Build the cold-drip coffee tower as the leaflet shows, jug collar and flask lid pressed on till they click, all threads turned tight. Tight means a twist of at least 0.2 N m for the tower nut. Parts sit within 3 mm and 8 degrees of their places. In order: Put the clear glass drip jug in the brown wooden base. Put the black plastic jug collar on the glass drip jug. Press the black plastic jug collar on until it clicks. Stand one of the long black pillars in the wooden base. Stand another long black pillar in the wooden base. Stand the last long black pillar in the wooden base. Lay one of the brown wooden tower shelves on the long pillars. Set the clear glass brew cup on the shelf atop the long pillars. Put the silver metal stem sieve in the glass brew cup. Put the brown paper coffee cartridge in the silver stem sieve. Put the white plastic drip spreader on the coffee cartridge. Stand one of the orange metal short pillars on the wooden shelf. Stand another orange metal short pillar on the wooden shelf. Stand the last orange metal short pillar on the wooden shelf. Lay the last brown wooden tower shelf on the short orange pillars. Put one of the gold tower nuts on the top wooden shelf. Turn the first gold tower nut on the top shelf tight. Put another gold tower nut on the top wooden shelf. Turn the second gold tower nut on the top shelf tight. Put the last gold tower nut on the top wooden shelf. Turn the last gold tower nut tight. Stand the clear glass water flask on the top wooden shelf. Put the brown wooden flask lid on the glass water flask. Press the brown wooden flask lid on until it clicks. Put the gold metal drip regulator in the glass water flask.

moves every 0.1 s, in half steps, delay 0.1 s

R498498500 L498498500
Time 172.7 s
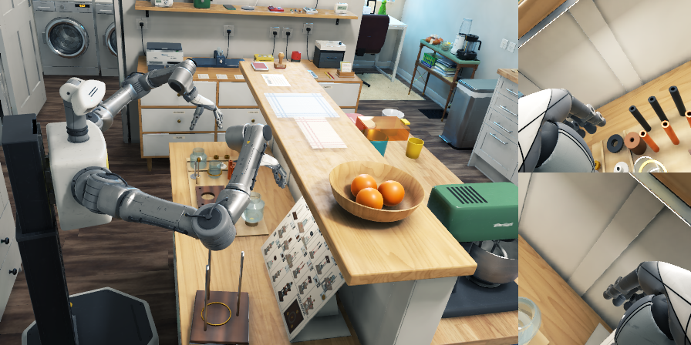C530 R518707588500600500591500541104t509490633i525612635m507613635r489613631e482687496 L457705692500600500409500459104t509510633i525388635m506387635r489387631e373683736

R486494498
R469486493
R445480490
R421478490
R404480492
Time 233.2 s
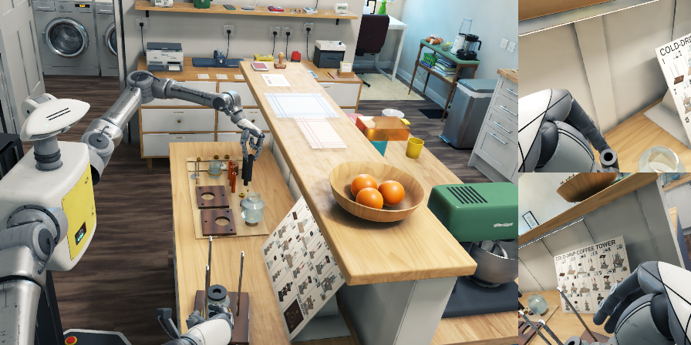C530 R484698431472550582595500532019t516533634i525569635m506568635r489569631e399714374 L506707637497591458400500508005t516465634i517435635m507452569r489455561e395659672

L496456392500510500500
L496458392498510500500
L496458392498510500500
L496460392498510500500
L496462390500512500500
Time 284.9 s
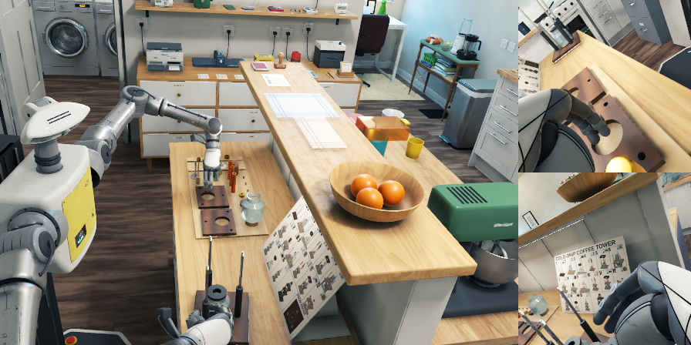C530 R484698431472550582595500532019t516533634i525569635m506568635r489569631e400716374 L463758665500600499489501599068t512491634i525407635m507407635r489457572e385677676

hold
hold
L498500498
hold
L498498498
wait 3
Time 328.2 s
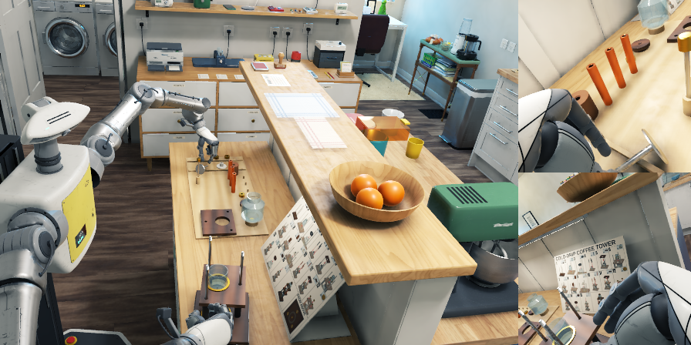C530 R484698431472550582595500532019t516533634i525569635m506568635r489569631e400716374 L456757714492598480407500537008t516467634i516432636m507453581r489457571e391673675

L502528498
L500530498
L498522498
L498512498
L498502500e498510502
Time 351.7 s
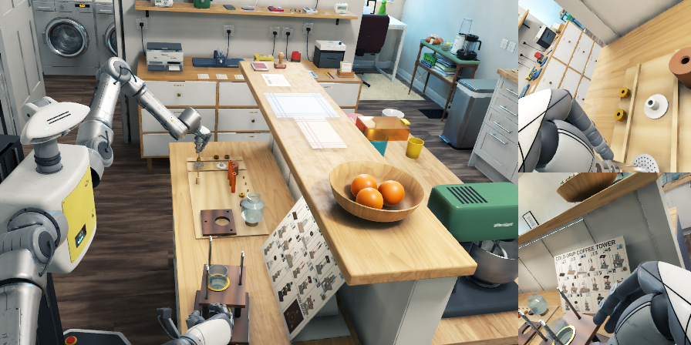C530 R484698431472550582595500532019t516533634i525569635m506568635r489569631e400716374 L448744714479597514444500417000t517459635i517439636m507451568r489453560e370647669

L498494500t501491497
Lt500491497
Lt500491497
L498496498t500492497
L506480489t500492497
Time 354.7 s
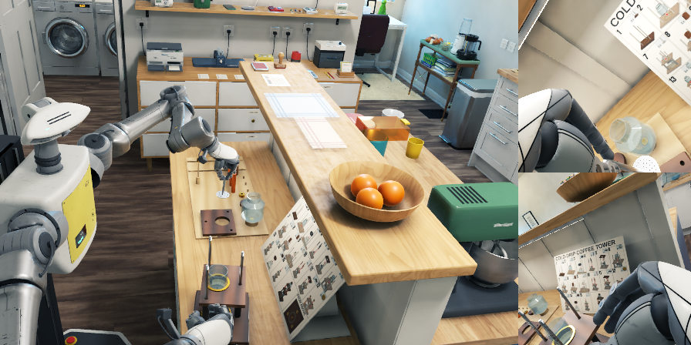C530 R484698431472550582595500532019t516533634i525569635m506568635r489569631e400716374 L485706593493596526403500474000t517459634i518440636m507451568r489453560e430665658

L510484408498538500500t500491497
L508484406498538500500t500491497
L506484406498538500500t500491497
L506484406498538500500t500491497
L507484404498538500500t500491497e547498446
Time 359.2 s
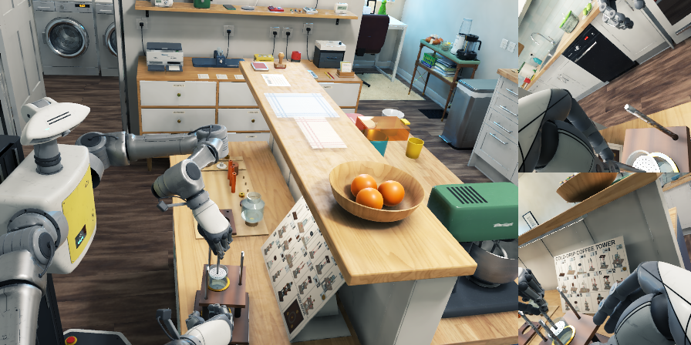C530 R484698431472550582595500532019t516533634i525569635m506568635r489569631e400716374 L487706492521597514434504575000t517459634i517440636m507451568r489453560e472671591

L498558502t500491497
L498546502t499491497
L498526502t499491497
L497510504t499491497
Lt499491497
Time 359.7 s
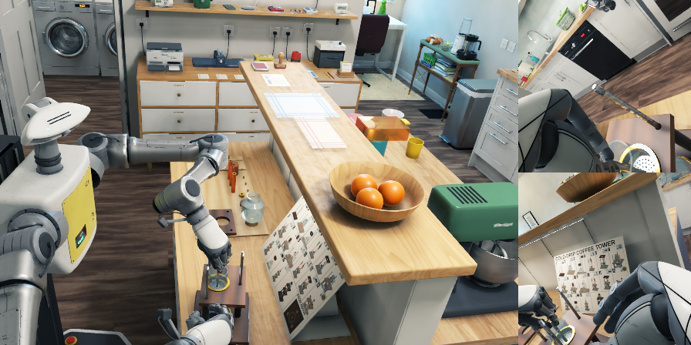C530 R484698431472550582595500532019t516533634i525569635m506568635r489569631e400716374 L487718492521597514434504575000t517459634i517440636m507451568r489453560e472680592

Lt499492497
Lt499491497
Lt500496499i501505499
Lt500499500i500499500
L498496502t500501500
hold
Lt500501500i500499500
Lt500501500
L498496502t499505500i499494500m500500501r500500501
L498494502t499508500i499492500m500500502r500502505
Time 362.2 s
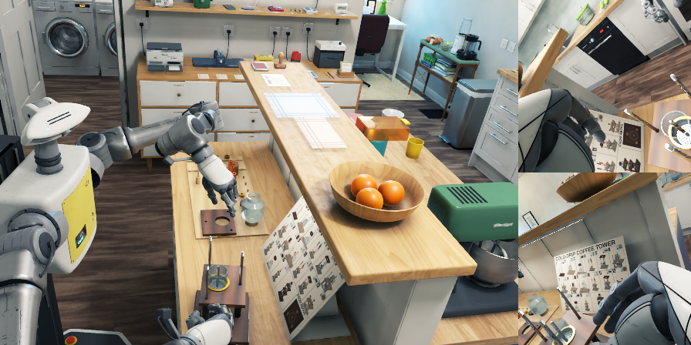C530 R484698431472550582595500532019t516533634i525569635m506568635r489569631e400716374 L487685520519597513428505569042t512489634i516410635m507453580r489456571e463660617

L499526615499490504500
L499528615499488504500
L499530613499486504500
L501532613499486504500
L501532611497488504500
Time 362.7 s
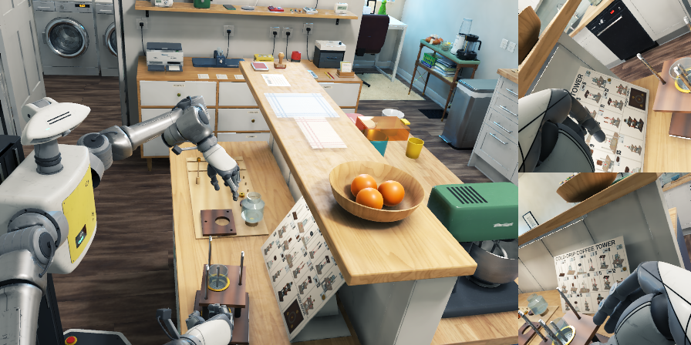C530 R484698431472550582595500532019t516533634i525569635m506568635r489569631e400716374 L488692550515598514421504562042t512489634i516410635m507453580r489456571e447667644

L499530613497486504500
L499530613497484504500
L499532611497484504500
L499534611497484504500e397488553
L501534611497484504500
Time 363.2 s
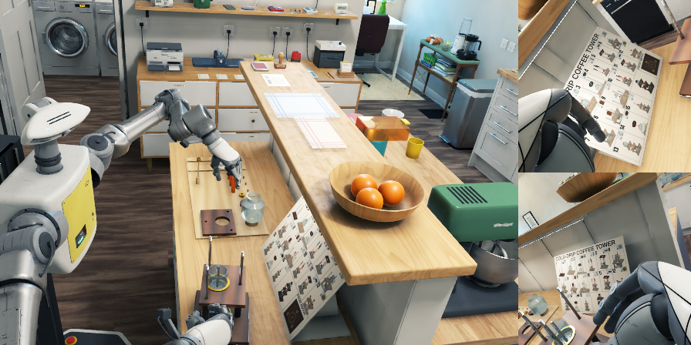C530 R484698431472550582595500532019t516533634i525569635m506568635r489569631e400716374 L488701579511599512414503551042t512489634i516410635m507453580r489456571e422670664

L501532611496484501500
L500532609496484501500
L499534611495484503500
L499536611497484504500
L499534611498484502500
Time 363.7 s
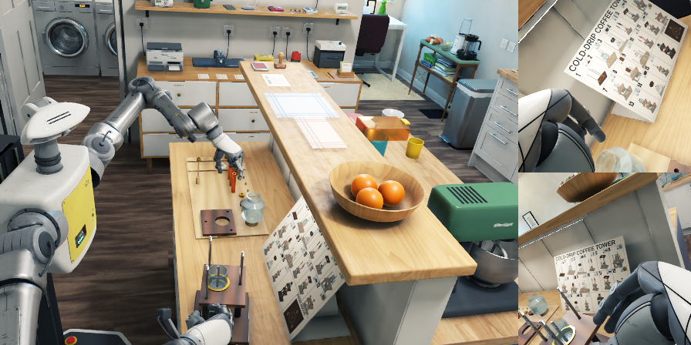C530 R484698431472550582595500532019t516533634i525569635m506568635r489569631e400716374 L488710608506599510408502538042t512489634i516410635m507453580r489456571e395664672

L500534609496484501500
L500534609496484501500
L500534609498484502500
L500536609498486502500
L500536609496486499500
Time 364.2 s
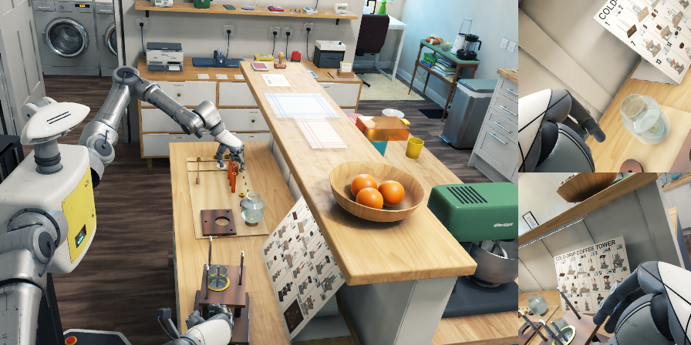C530 R484698431472550582595500532019t516533634i525569635m506568635r489569631e400716374 L488719637503600507403501524042t512489634i516410635m507453580r489456571e380656672

L499536611498486500500
L498536609498488502500
L500534607498488502500
L500536607498488500500
L500536607498490500500
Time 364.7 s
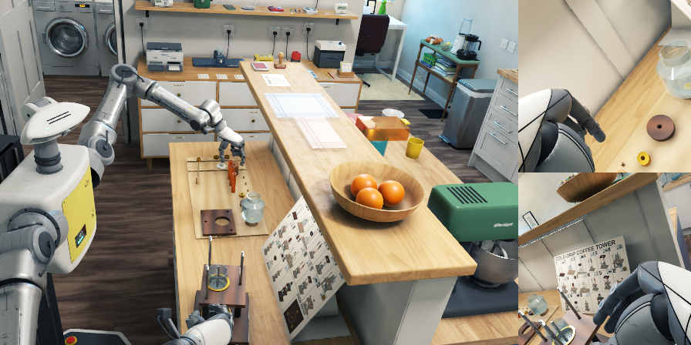C530 R484698431472550582595500532019t516533634i525569635m506568635r489569631e400716374 L488729666501600503401500513042t512489634i516410635m507453580r489456571e378655672

L498538609498490500500
L500538607500492500500
L500542603500492500500
L499546597500492500500
L498546577500492500500
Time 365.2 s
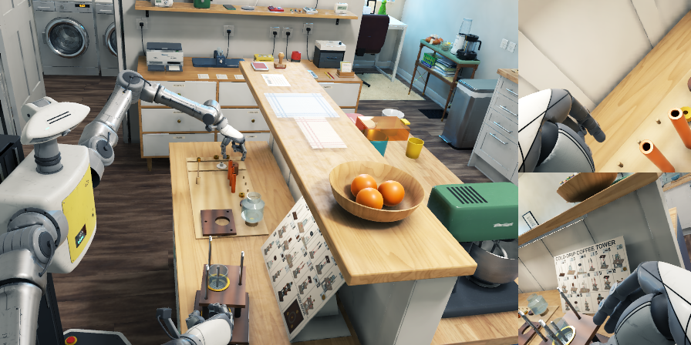C530 R484698431472550582595500532019t516533634i525569635m506568635r489569631e400716374 L488740694501600500400501505042t512489634i516410635m507453580r489456571e383662674

L499542546
L497530522
L497512506502498500500
hold
L498496498
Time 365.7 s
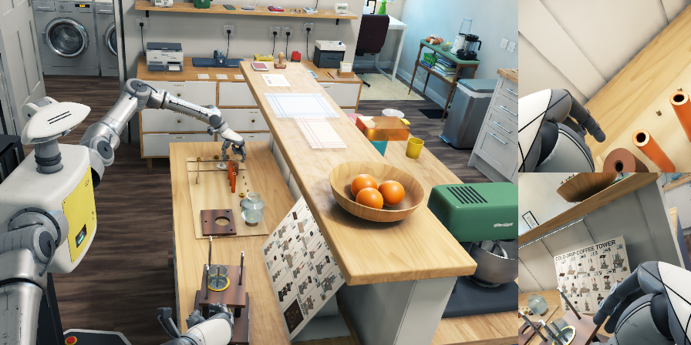C530 R484698432472550582595500532019t516533634i525569635m506568635r489569631e400716374 L488750706500600500400500501042t512489634i516410635m507453580r489456571e388669675

L498498500500500500500
hold
hold
L498508498t500497500i500504500
L499520496t501495500i500505500e512506500
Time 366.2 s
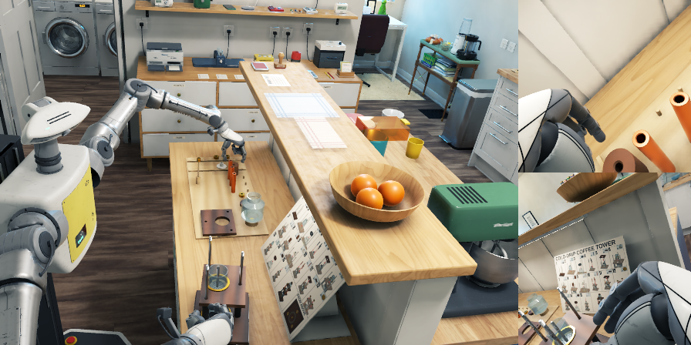C530 R484698432472550582595500532019t516533634i525569635m506568635r489569631e400716374 L488750706500600500400500501042t512489634i516410635m507453580r489456571e388669675

L499524496
L500518498
L498512498t499503500
L498506500t500499500i501505500m500500499r500500499
Lt499502500i500501500m501500500r500501500
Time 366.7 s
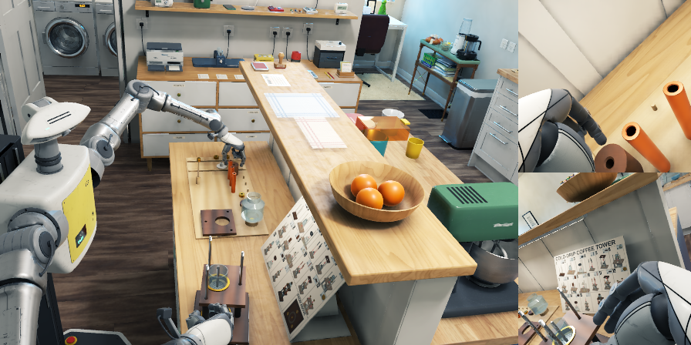C530 R484698432472550582595500532019t516533634i525569635m506568635r489569631e400716374 L489755705500600500400500501035t513485634i516414635m507453580r489456571e389670675

Lt500498500m501500500r500500501
Lm500500501r500500501
Li500499500m499500500
Lt500499500i500499500
hold
L498498498
L499498496
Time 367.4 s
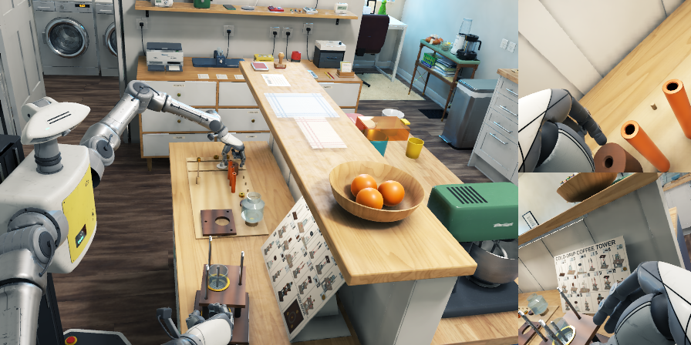C530 R484698431472550582595500532019t516533634i525569635m506568635r489569631e400716374 L489755705500600500400500501034t513484634i516415635m506453580r489457572e390671675

hold
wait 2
Lt500498500i500503500
L496500499t501496500i500505500
Li500505500
Lt501497500i500505500
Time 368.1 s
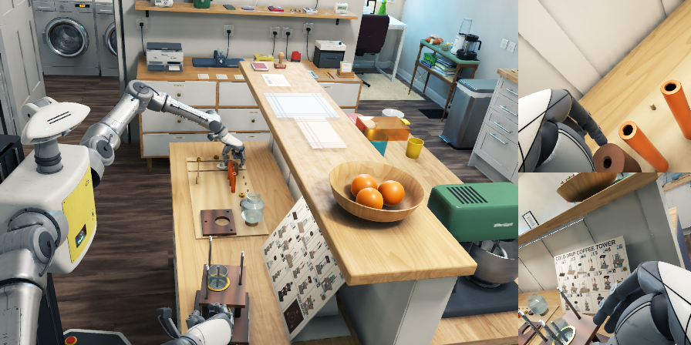C530 R484698431472550582595500532019t516533634i525569635m506568635r489569631e400716374 L488756705500600500400500501030t513482634i516418635m506453580r489457572e389671675

Lt501497500i500505500
Li500505500
Lt501497500i500505500
L498494500t500499500i500501500
L498476500t500495499i500505499m500500499r500500499
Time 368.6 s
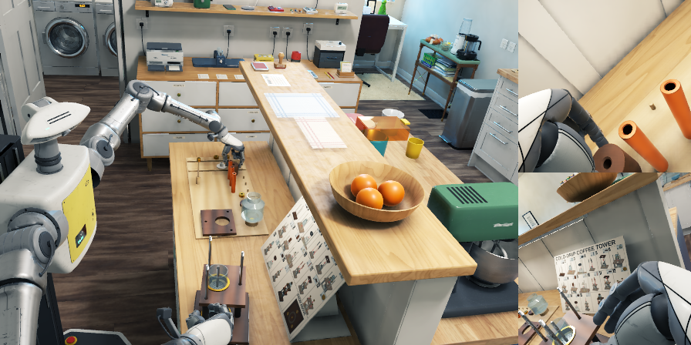C530 R484698431472550582595500532019t516533634i525569635m506568635r489569631e400716374 L488755705500600500400500501025t514479634i516423636m506453580r489457572e389671675

L498450500t501491499i501509498m500500497r500500497
L498420498t500489498i501512497m500500496
L498398498t500489499r500500497
L498392498t501488498i501512498m500500497r500500497
L501398496t501488498i501511498m500500497r500500497
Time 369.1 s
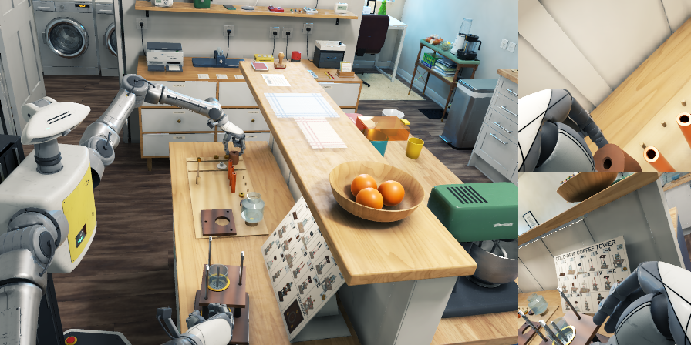C530 R484698432472550582595500532019t516533634i525569635m506568635r489569631e400716374 L488738705500600500400500501024t514478634i516424635m506453576r489457568e386664674

L511412483500502500500t501488498m500500497r500500497
L520426463t500488498m500500497r500500497
L526438437500504500500t500488498m500500497r500499497
L527444415500504500500t500488498m500500497r500499497
L523452402498504500500t500488498m500500497
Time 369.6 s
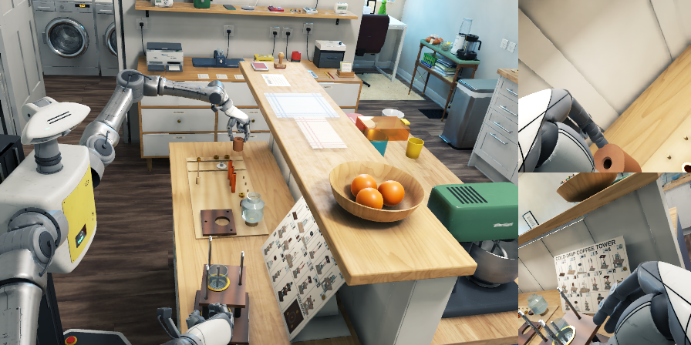C530 R484698432472550582595500532019t516533634i525569635m506568635r489569631e400716374 L493718695500600501400500503023t514478634i516424635m507453571r489456563e384659673

L520458398498504500500t500488498m500499498r500499498
L516464395500506500500t500488498m500499498
L516468393500506500500t500488498m500499499r500499499
L514472393498506500500t500488498r500498499
L513472391498506500500t500488498
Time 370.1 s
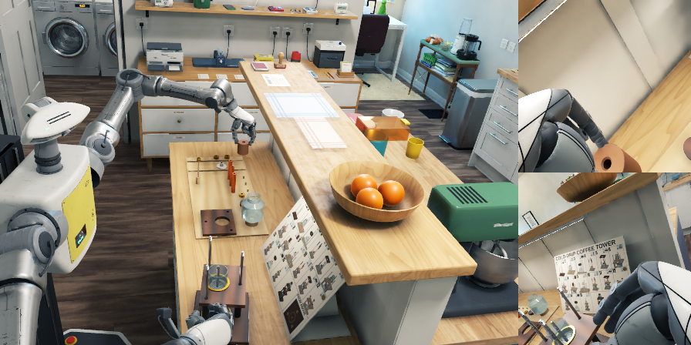C530 R484698431472550582595500532019t516533634i525569635m506568635r489569631e400716374 L499708668500600501400500507024t514478634i516424635m507452568r489454561e385658673

L509476390498506500500t500488498
L506476392498506500500t500488498
L506478392498506500500t500488498e543514496
L506478392500506500500t500488498e549516495
L505480389500508500500t500488498e554518494
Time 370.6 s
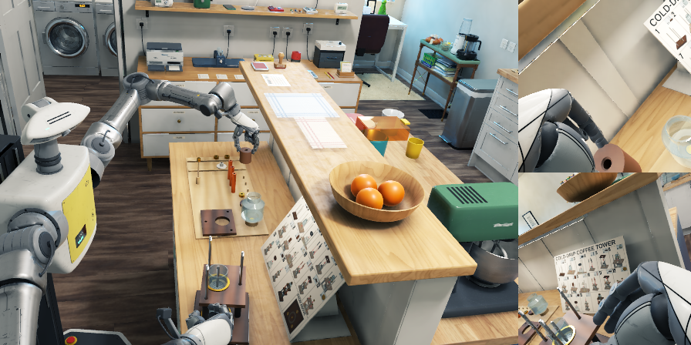C530 R484698431472550582595500532019t516533634i525569635m506568635r489569631e400716374 L502702639500600500401500512024t514478634i516424635m507452568r489453560e392661672

L503482389498508500500t500488498
L500484391498508502500t500488498
L498486391500508502500t500488498
L499486389500508500500t500488498
L499486389500508500500t500488498
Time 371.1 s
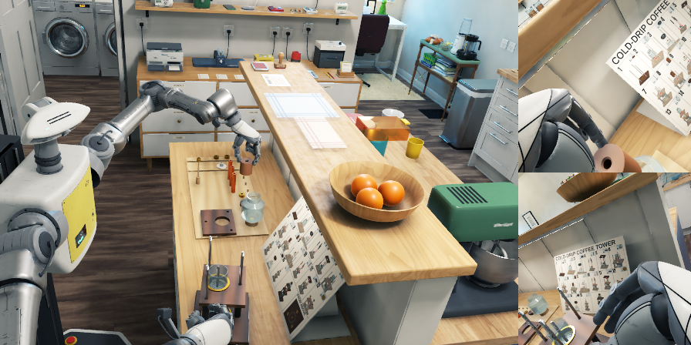C530 R484698431472550582595500532019t516533634i525569635m506568635r489569631e400716374 L503698609500600501402500518024t514478634i516424635m507452568r489453560e408666670

L496486390498508500500t500488498e578510465
L494486390498508500500t500488498
L493488390498508500500t500488498
L493490390500508500500t500488498
L492492392500508500500t500488498
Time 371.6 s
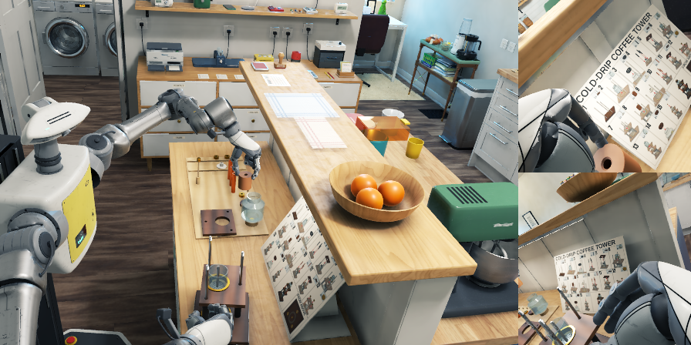C530 R484698431472550582595500532019t516533634i525569635m506568635r489569631e400716374 L502695580500600500403500525024t514478634i516424635m507452568r489453560e428669660

L490492391500508500500t500488498
L488492391498508500500t500488498
L486494391498506500500t500488498
L486494391498506500500t500488498e567494417
L486496391500506500500t500488498e562488414
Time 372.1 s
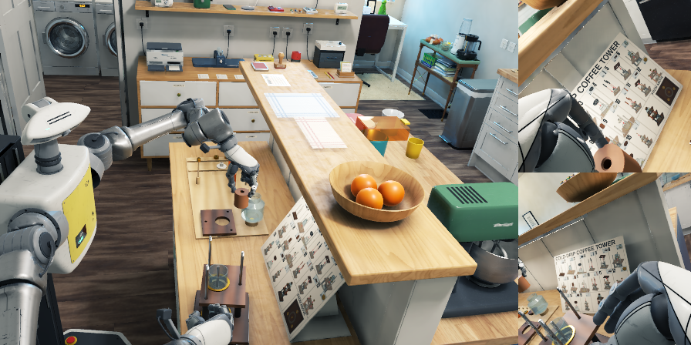C530 R484698431472550582595500532019t516533634i525569635m506568635r489569631e400716374 L500693550500600500405500531024t514478634i516424635m507452568r489453560e449670643

L484498392500506500500t500488498
L482500392498506498500t500488498
L480502394498506498500t499488498
L478504393t499488498
L474506393498504500500t499488498
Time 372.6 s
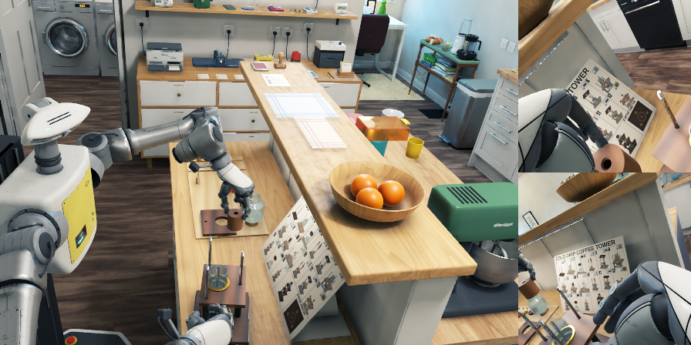C530 R484698431472550582595500532019t516533634i525569635m506568635r489569631e400716374 L497694521500600500407500536024t514478634i516424635m507452568r489453560e463667619

L472510395498504500500t499488498
L468516402498504498500t499488498
L467522412498504500500t499488498
L473526437498504500500t499488498e509504439
L479528466t499488498e505508466
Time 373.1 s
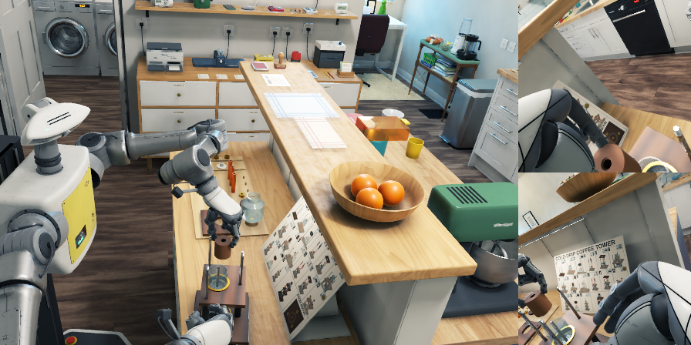C530 R484698431472550582595500532019t516533634i525569635m506568635r489569631e400716374 L489698494499600500408499539024t514478634i516424635m507452568r489453560e471667594

L487516490t499488498e502508484
L494504499t499488498e502508490
Lt499488498
Lt499488498
Lt499488498
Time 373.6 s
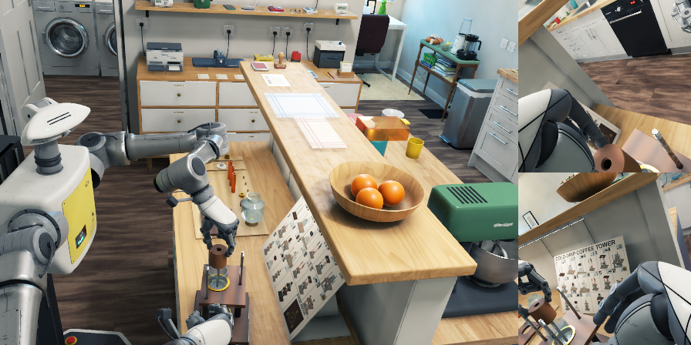C530 R484698431472550582595500532019t516533634i525569635m506568635r489569631e400716374 L488702491500600500408500540024t514478634i516424635m507452568r489453560e471668590

Lt499488498
L497498506500500500500t499488498
L497498508t499488498
Lt499488498
Lt499488498
Lt499488498
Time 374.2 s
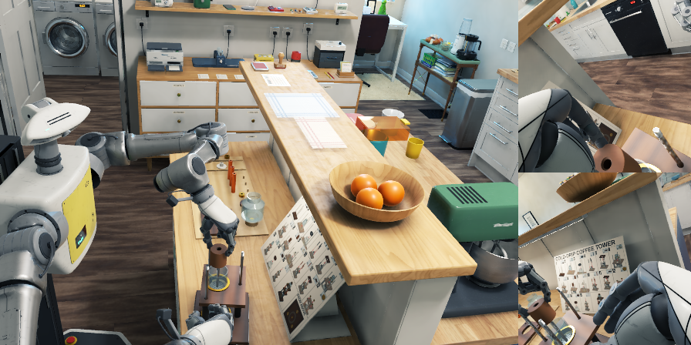C530 R484698431472550582595500532019t516533634i525569635m506568635r489569631e400716374 L488701492500600500408500540024t514478634i516424635m507452568r489453560e471668591

Lt499488498
L500500502500500498500t499488498
L500506500t499488498
L498510500502500498500t499488498
L498510502t498488498
L498510502t498488498
L497514504t498488498i502511498
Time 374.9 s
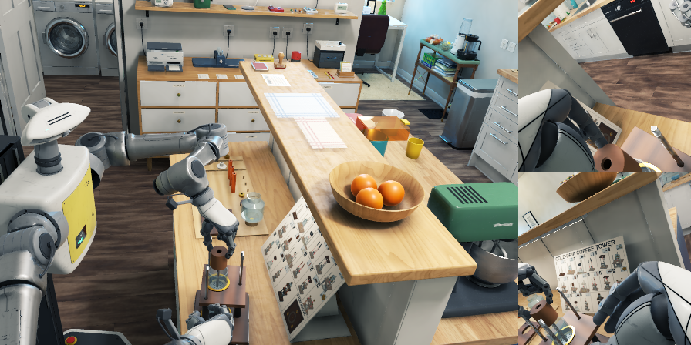C530 R484698431472550582595500532019t516533634i525569635m506568635r489569631e400716374 L488703491501600501408500540024t514478634i516424635m507452568r489453560e472669590

L497512504t498488498
Lt498488498
Lt498488498
Lt498488498
Lt498488498
L498500502t498488498
L498504502t498488498
